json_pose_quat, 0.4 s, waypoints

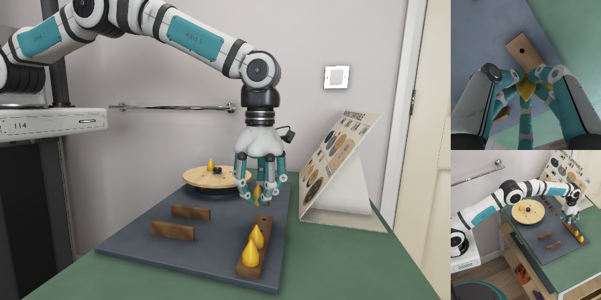R 767 101 94, 0 0 -100, 18 -98 0, 23, tips 0 -19 146, 19 -7 146, 12 16 146, -11 15 146, -18 -6 146. Base. Camera 928 -368 288, -45 87 -19, 89 46 0
{"arm": {"position": [0.767, 0.101, 0.094], "rotation": [0.000, 0.996, 0.091, 0.001], "gripper": 0.023, "thumb": [0.000, -0.019, 0.146], "index": [0.019, -0.007, 0.146], "middle": [0.012, 0.016, 0.146], "ring": [-0.011, 0.015, 0.146], "little": [-0.018, -0.006, 0.146]}, "base": [0.000, 0.000, 0.000]}

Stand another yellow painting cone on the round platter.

{"arm": {"position": [0.672, 0.224, 0.121], "rotation": [0.001, 0.979, 0.202, 0.000], "gripper": 0.008, "thumb": [0.000, -0.010, 0.141], "index": [0.005, -0.001, 0.138], "middle": [0.003, 0.005, 0.139], "ring": [-0.003, 0.003, 0.138], "little": [-0.004, -0.001, 0.138]}}
